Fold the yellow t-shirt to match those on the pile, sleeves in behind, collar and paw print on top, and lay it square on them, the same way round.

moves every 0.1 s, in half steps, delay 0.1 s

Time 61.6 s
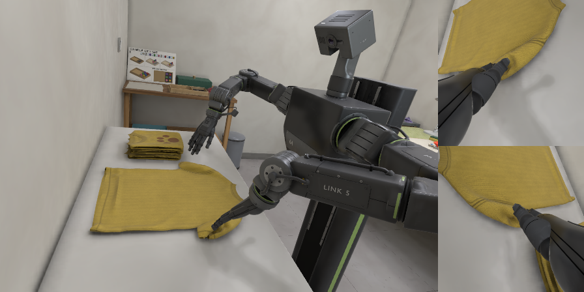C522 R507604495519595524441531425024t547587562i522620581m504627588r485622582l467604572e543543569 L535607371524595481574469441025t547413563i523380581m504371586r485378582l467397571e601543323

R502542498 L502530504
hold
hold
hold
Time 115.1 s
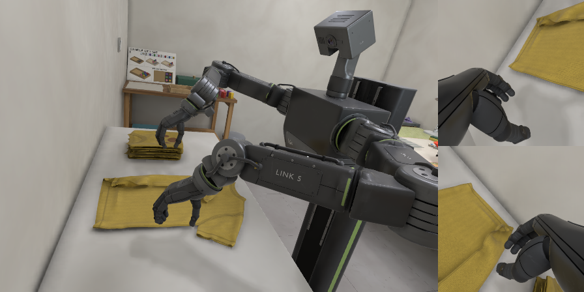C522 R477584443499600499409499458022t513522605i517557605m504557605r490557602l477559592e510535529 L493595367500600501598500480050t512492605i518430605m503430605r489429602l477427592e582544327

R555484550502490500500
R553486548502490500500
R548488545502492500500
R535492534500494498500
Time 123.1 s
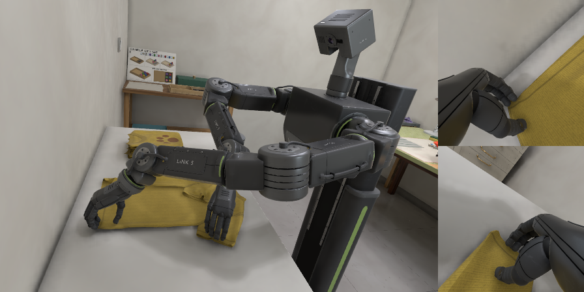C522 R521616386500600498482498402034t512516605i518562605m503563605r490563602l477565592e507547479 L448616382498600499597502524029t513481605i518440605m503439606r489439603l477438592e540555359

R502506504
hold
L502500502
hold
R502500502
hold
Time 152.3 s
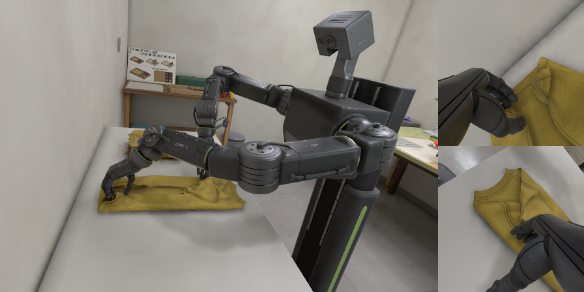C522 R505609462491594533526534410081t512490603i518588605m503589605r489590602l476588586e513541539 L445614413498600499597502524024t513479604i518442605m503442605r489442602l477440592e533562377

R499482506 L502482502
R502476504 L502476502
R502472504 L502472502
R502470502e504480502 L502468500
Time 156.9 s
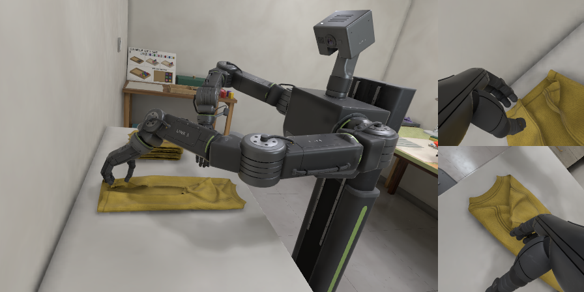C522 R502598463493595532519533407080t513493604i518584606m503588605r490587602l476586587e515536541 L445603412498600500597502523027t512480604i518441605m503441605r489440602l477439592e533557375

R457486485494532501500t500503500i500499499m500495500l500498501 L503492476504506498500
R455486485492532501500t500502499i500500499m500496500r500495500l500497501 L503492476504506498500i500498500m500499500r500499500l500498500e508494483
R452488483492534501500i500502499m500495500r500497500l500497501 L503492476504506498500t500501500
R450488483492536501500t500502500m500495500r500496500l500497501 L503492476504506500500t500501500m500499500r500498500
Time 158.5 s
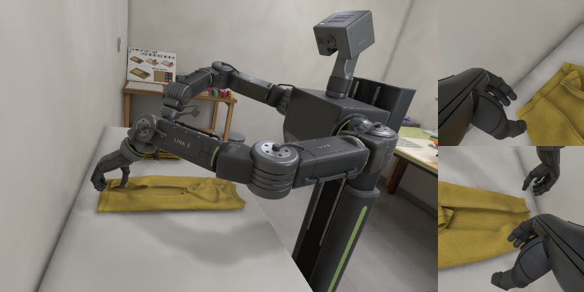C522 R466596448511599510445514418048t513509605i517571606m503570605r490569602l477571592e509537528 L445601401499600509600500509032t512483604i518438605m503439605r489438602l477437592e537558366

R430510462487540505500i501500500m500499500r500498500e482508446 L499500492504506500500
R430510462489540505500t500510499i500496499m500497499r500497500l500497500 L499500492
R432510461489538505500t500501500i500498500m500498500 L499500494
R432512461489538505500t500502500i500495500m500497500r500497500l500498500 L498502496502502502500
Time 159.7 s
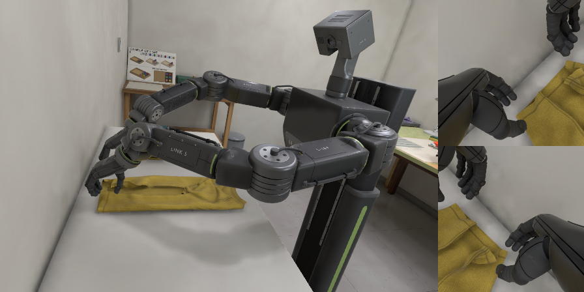C522 R436605429504599490409500458029t513520604i518561605m504562605r490563602l477564592e504545500 L442605400497599511600502506032t512483604i518438605m503439605r489438602l477437592e537560367

L502502500
hold
hold
hold
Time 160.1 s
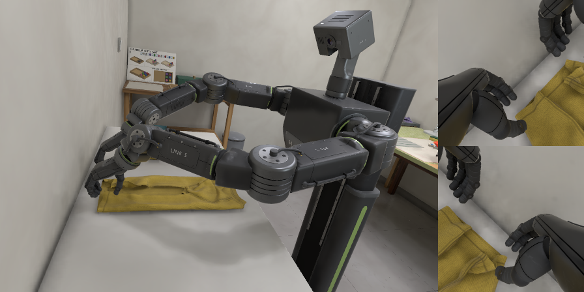C522 R434605429502599490408498460032t513517604i518561605m504562605r490563602l477564592e504545498 L442605400497599511600502506032t512483604i518438605m503439605r489438602l477437592e537560367

hold
hold
hold
R504498502
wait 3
R504504500 L504504500
R504510500 L504510502
R504516500 L504516502
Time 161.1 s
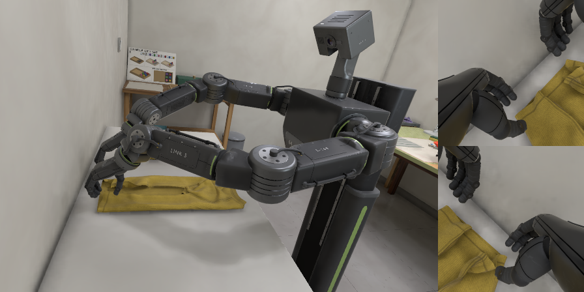C522 R435606429502599490408498460032t513517604i518561605m504561605r490563602l477564592e504546498 L442606399497599511600502506032t512483604i518438605m503439605r489438602l477437592e537561367

R504520500 L504520502
R506522501 L504522502
R506524501 L504524502
R506524501 L504524502
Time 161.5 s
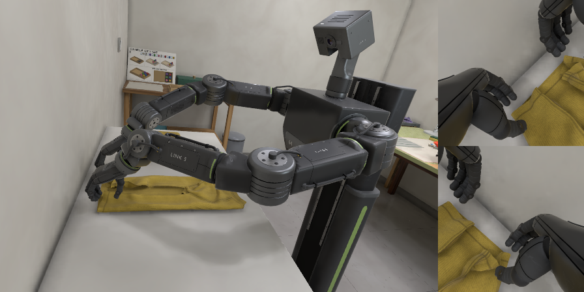C522 R435609429502599490408498460032t513517604i518561605m504561605r490563602l477564592e504547498 L442609400497599511600502506032t512483604i518438605m503439605r489438602l477437592e537562367

R506524501 L504524502
R506524503 L504524502
R506524503 L506524503e497506508
R506522503 L506522503
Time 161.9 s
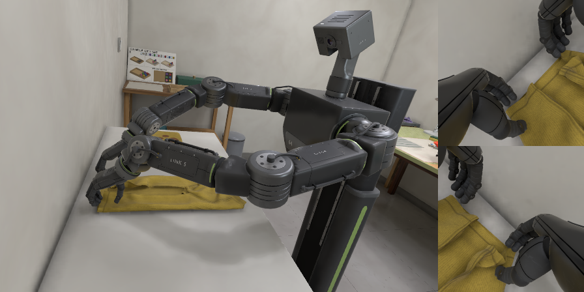C522 R435613429502599490408498460032t513517604i518561605m504561605r490563602l477564592e504550498 L442613400497599511600502506032t512483604i518438605m503439605r489438602l477437592e537564368

R506518501 L504520502
R504512500
hold
L504502500
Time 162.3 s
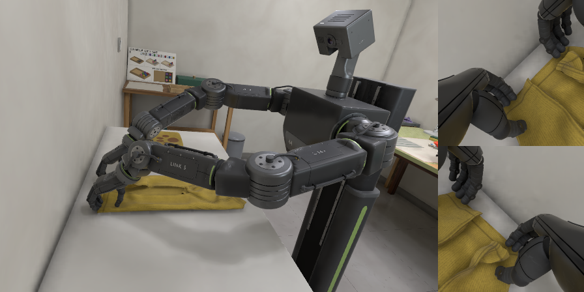C522 R435616429502599490408498460032t513517604i518562605m504561605r490563602l477564592e504551497 L443616400497599511600502506032t512483604i518438605m503439605r489438602l477437592e537565368

hold
R504500500
hold
Rt500500501
hold
Rm500501501 Lm500499500
R504502500 L502500500
R502504500 L502502500
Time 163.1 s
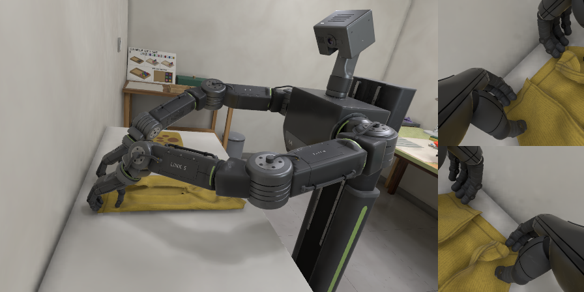C522 R436616429502599490408498460032t512517605i518562605m504562605r490563602l477564592e504551497 L443616400497599511600502506032t512483604i518438605m503438605r489438602l477437592e537565368

R502506500m499500500 L502504500m501500501
hold
L502504500
Lt500501500
Lm500499500
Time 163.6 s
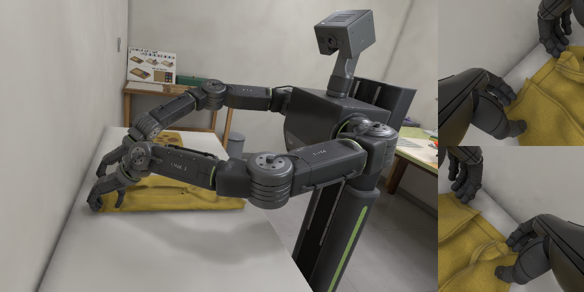C522 R435616429502599490408498460032t512517605i518562605m503561605r490563602l477564592e504551497 L443616400497599511600502506032t513483604i518438605m504439605r489438602l477437592e537565368

R504506500t500499499 L502504502m499499500
L502506502
Rt500501499m500501500r500497500l500498500 Lr500502500l500502500
R504504502t501509499i500496500m501498500r500494500l500494500 L504504500t501491499i499505499m500502500r500506500l500506500
R506504503t502519496i500491498m501495499 L506504501t502481495i499510498m500505499l500505500
R506506503t503528491i500486496m500492498 L508504501t503471490i499516496m500508498
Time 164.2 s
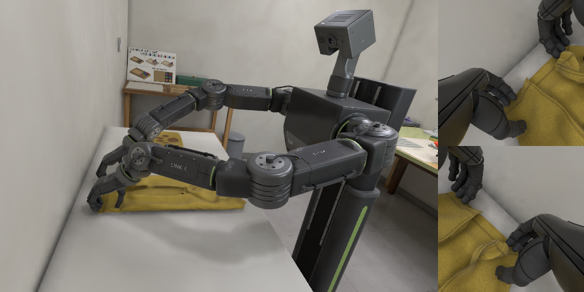C522 R436617429502599490408498460027t513521604i518560605m503561605r490559602l477560592e504551497 L443617400497599511600502506027t513479604i517440605m503439605r489441602l477440592e537565368

R508506503t503527489i499485495m500491498r500497500l500498500 L508504501t503474489i500515496m500509498r500503500l500503500
R508504503t502518492i499489497m500493499r500497500l500497500 L510504501i500511497m500508499r500504500l500504500
R510502505t501512495i499490498m500494500r500496500l500496500 Lt501488495i500511497r500505500l500505500
Rt501512494i500489497m500494499r500496500l500496500 L510504501m500505499l500504500
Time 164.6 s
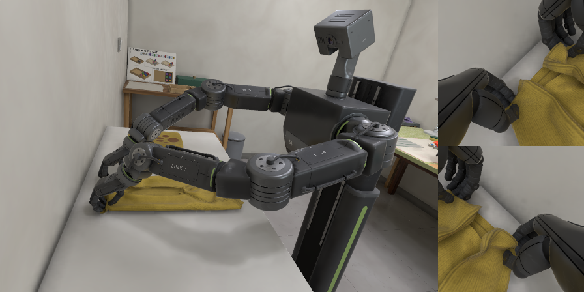C522 R436617429502599490408498460000t514539599i517552603m504553603r490555602l477556592e504551498 L444617400497599510600503506000t515461599i517448604m503448603r489446602l477444592e538565367

R510504505t502513493i500488496m500494499r500496500l500496500 L508504501i499512496m500505499r500504500l500504500
Rt501513494i500488496m500494499r500496500l500496500 L508504501t500489495m500506499r500504500l500504500
R510504503 L510506501t501488494i500514495
R512504505t502516492i500486495m500494499r500498500 L512506501t501485493i500515495m501507499
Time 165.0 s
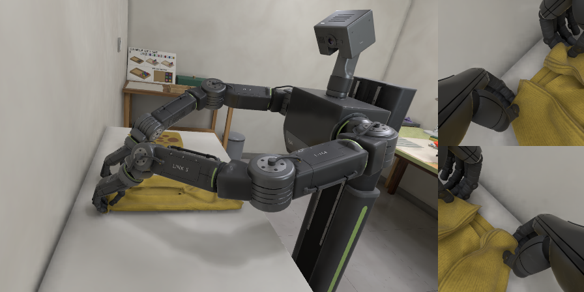C522 R437617429502599490408498460000t514539600i517551604m503551603r490550602l477551592e504551499 L444617400497599511600503506000t515461599i517448604m503449604r489451602l477449592e538565366

R512506505t502517491m501493498r500498500l500498500 L514506501t501484492i500516494m501507498r500501500l500501500
R510506505i499485494r500498500 Lt501484492i499516494r500501500l500501500
Rt501518490r500498500 Lt501483491i499517493m500508497r500502500l500502500
Ri499484494m500493498l500499500
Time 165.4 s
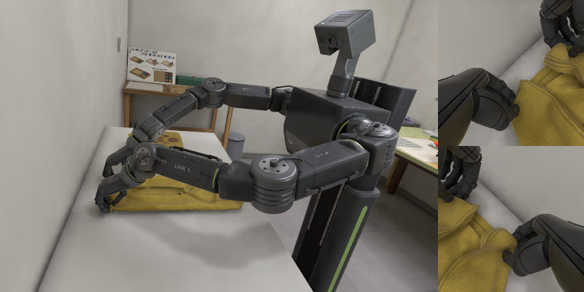C522 R438617430502599490408497460000t515539600i517551604m504550603r490548602l477549592e504550500 L446617401496599510600503506000t515460600i518449605m504449604r489453602l477451592e539565365

L504506498
hold
hold
Rm500493498r500499500l500499500
R504502500 L504504500
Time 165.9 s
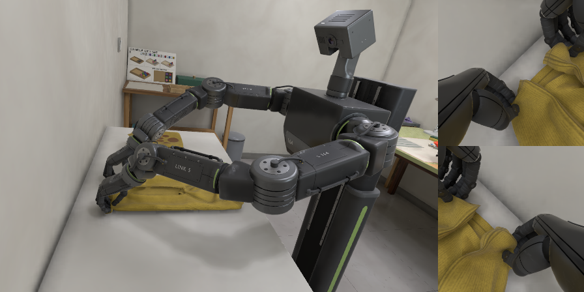C522 R438617430502599490408498460000t515539600i519551605m503550603r490547602l476548592e504550500 L446617401497599511600503506000t515460600i517448605m503450604r489454602l477452592e539565365

R506490503 L504492500t502483490
R508478503498500500500 L506480501498500500500
R510464503t502519490i498484494m501493498 L506466501i499518493
R512454503498500502500 L510454501500500504500m501508497r500501500l500501500
R515448506498500504500i498483493m501493497r500499500l500499500 L514448503t502482490
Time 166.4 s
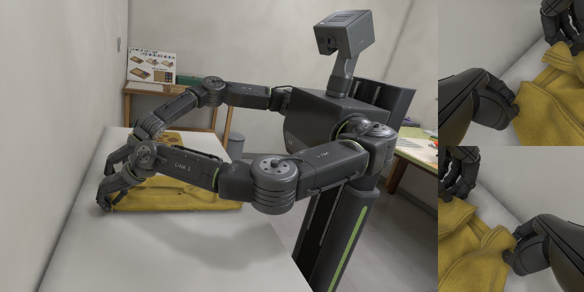C522 R439614430502599489408497460000t515539601i519551605m503549604r490546602l476547592e504548503 L446614401497599510600503506000t514460600i516449605m503450604r489454602l477452592e539564363

R519444506497500506500t502520489i498482493m500492497 L518446504499500506500m501508497
R523444507497500508500r500498500 L522446504499500508500i501519493
R525444507497500508500l501499500 L525444507499500510500r500501500
R529446509495500510500i500481492e507462533 L529444507499500510500t502481490m500508497l500501500
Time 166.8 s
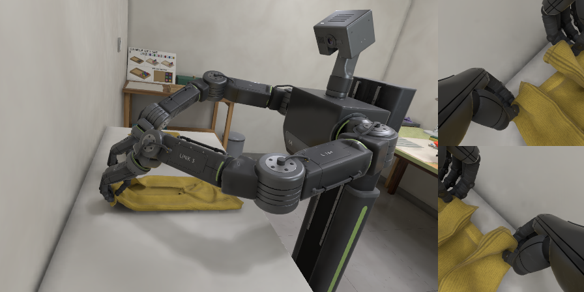C522 R441606431499599488408494460000t514540601i516551605m503548605r490544602l476547592e504542507 L448606401493599510600506506000t514461600i514449605m504451605r489455602l477453592e541561359

R529444509495500510500t503521488l500499500 L531444509499500510500t503480489
R533446510495500510500 L533446510501500510500i503519492m500508496r500501500
R533448510497500508500 L533448510501500510500m501509496l500501500e515476473
R535452510497500508500 L535452510501500508500t503480489i504520492r500501500e515476475
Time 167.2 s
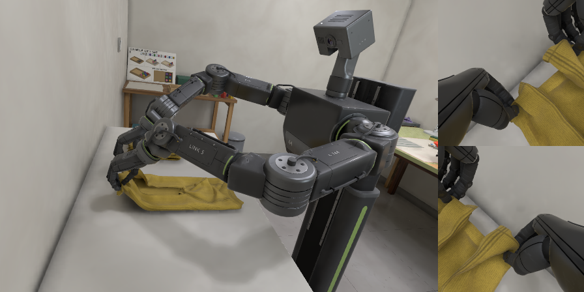C522 R445599432494599485409489460000t513539601i513551605m503548605r490544602l477546592e505538512 L452599402488599509599511506000t513460601i513449606m503452605r489456602l476454592e543559356

R535454510497500508500 L535454510499500508500e514478477
R537456510495500508500 L537456510499500508500e514484479
R535458512495500508500 L535458510499500510500t503479488e514490481
R535462510495500508500 L535460510499500508500
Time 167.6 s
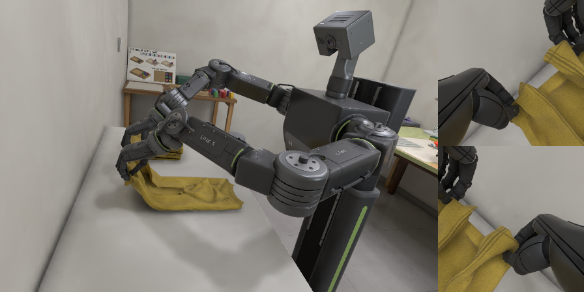C522 R450591433490598483409484461000t513540601i514551605m503548605r490544602l476545592e507533518 L458591404483598509598516506000t514460601i513449606m504452605r489457602l476455592e546555351

R533466510497500508500 L531466509499500508500
R525478507 L523478507l500501500
Rm501492496
hold
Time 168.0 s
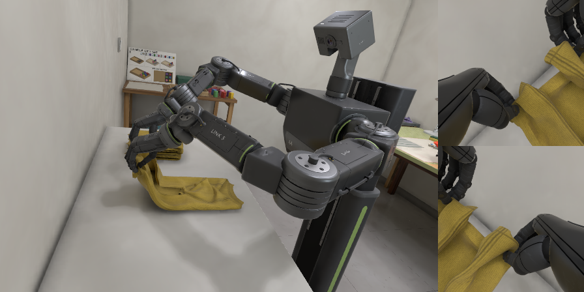C522 R455586435486597482410480461000t513540601i514551605m503548605r490544602l476545592e508531522 L462586405479597509598520506000t514460601i513449606m504452605r489457602l476455592e548554349

L504496500
hold
hold
hold
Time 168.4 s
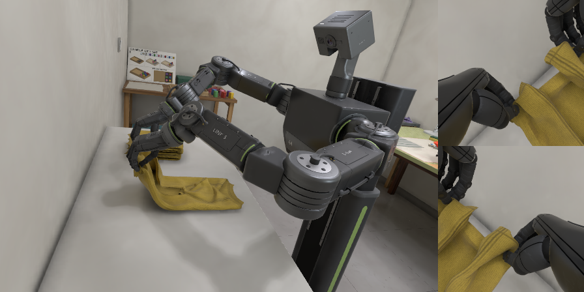C522 R455586435486597482410480461000t513540601i514551605m503548605r490544602l476545592e508531522 L462586405479597509598520506000t514460601i513449606m504452605r489457602l476456592e548554349

hold
B495500500
B482500500
B466500500
R512490503 L512492503 B453500500
